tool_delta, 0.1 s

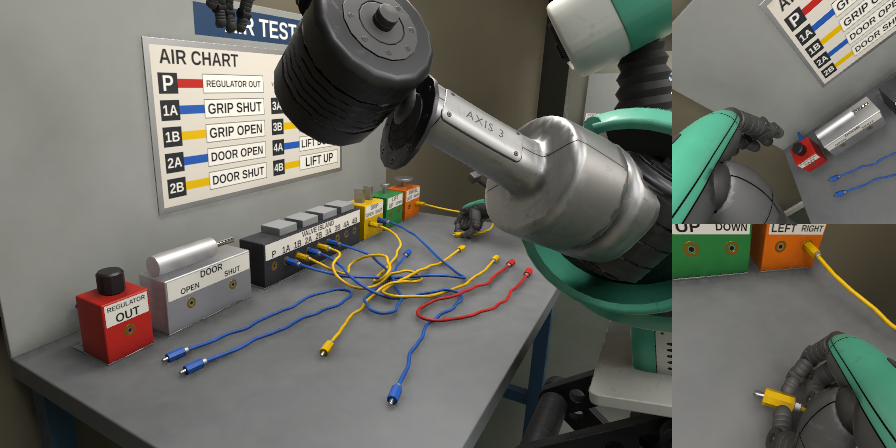R 348 405 1321, -38 92 -7, -19 0 98, 3, tips 17 34 106, 18 58 109, 7 45 62, -10 43 56, -22 41 51. L -80 -83 655, 0 100 0, 83 0 -56, 96, tips 15 12 123, 21 -106 124, 4 -106 125, -13 -107 122, -28 -104 102. Base. Camera 404, 0 27 96, 100 0 0

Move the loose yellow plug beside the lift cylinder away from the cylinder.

R500500500500500500497t501501499i500497499m500500500r500500500l500500500 L500500500 B500500500
